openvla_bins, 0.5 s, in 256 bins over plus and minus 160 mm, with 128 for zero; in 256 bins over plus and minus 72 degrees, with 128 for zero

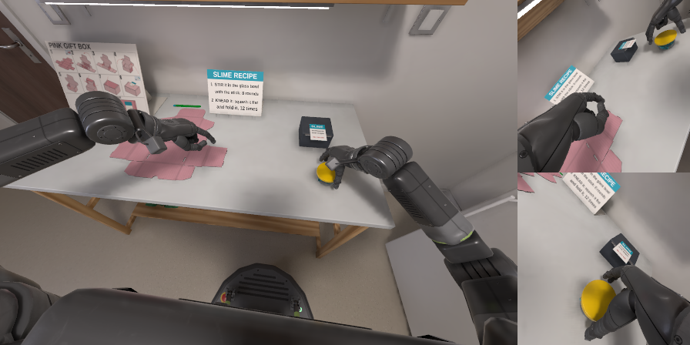R 243 -4 588, 1 57 82, -14 -81 57, 96, tips 15 -9 124, 24 105 124, 6 104 126, -10 41 61, -22 41 55. L -189 -60 512, 6 53 85, -60 70 -39, 0, tips 32 -78 95, 29 -109 122, 5 -40 64, -10 -37 59, -22 -37 55. Base. Head 7 50. Camera 1331, -1 -58 -81

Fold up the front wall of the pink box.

128 123 124 127 128 128 249 128 129 128 128 125 128 128 126 127 128 128 130 128 129 129 128 128 128 128 128 128 0 128 128 128 128 128 128 128 128 128 128 128 128 128 128 128 128 128 128 128 128
